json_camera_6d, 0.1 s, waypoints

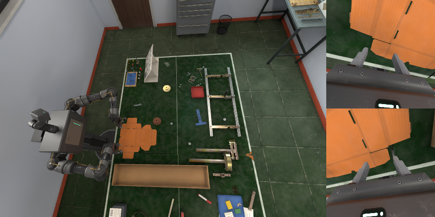R -490 453 1522, 10 32 94, -11 95 -31, 69. L -485 192 1623, 10 41 91, 7 90 -42, 70. Base. Camera 1584, -10 -37 -93
{"right": {"position": [-0.490, 0.453, 1.522], "rotation": [0.988, 0.073, -0.133, -0.111, 0.946, -0.306], "gripper": 0.069}, "left": {"position": [-0.485, 0.192, 1.623], "rotation": [0.993, -0.106, -0.061, 0.071, 0.905, -0.420], "gripper": 0.070}, "base": [0.000, 0.000, 0.000]}

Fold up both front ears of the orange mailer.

{"right": {"position": [-0.489, 0.458, 1.536], "rotation": [0.989, 0.069, -0.130, -0.106, 0.946, -0.307], "gripper": 0.069}, "left": {"position": [-0.483, 0.198, 1.637], "rotation": [0.993, -0.106, -0.061, 0.071, 0.905, -0.420], "gripper": 0.070}, "base": [0.000, 0.000, 0.000]}
